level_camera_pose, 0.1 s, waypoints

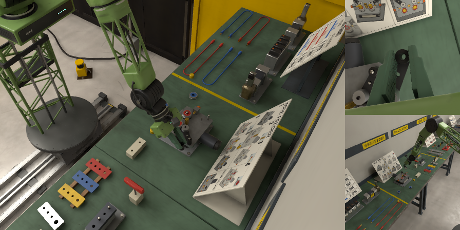R 49 901 590, 52 77 -38, -58 -1 -81, 19. Base. Camera 1040, 1 77 63, 100 -1 0
R512725398552577462442499419019 B500500500

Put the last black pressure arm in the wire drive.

R519722407560576477467497406000 B500501500
